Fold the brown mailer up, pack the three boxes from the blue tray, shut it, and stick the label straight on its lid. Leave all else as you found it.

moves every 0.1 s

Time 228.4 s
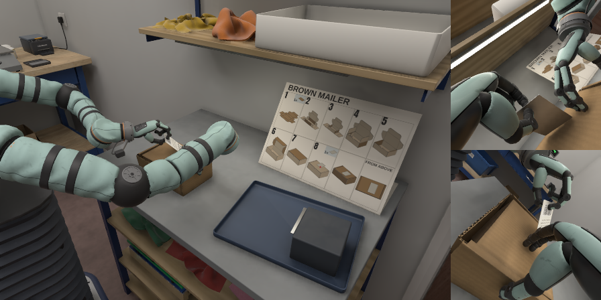C531 R472633448484597517433476570066t512499604i517577605m503579605e449594372 L453619464567570526434572477000t515467591i516458592m505463553e358596503

L496494501
L497495501
hold
hold
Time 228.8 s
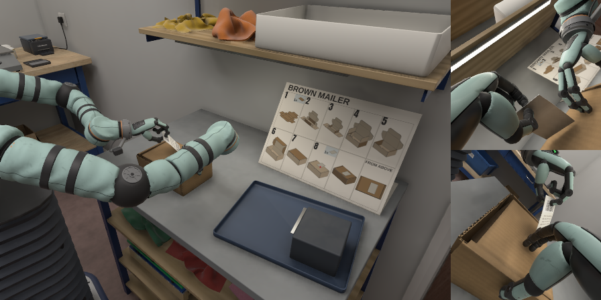C531 R472633448484597517433476570066t512499604i517577605m503579605e449594372 L452617464567570526434572477000t515467591i516458592m505463553e358596504

hold
R500491498 L499497501
R503480496 L499494501
R504479499497500498500t500501500i500501500 L498494500
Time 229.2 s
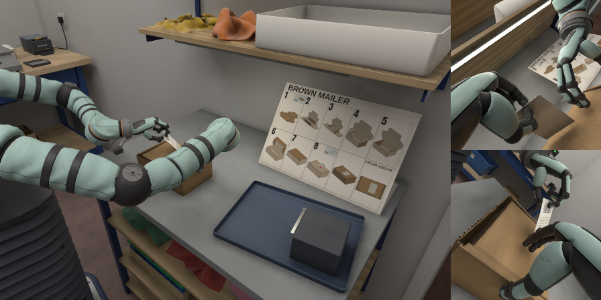C531 R473631448484597517433477570065t513500604i517577605m503577605e450592371 L452617464567570526434571477000t515467591i516458592m505463553e358595504

R502485501496499497500t500504500i500498500m500497500 L498496499500499499500
R502488502496499498500t500506501i500497500m500499500 L501497499499493499500
R503488503496499498500t500513500i500492500m500496499 L504499498498487499500
R503489504496499497500t500505500i500496500m500496500 L505500497498485498500
